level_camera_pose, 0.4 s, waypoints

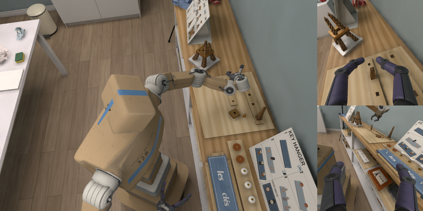R -26 1257 227, 49 33 81, 87 -19 -45, 126, tips 0 -74 146, 0 74 147. L 375 1229 944, 2 59 81, 98 14 -13, 28, tips 0 22 146, 0 -22 147. Base. Camera 1381, -8 86 51, 100 9 0
R493814307549533581587481455126t500500500i500500500 L594807486502559581598514487028t500500500i500500500 B500500500

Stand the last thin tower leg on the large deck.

L591834482
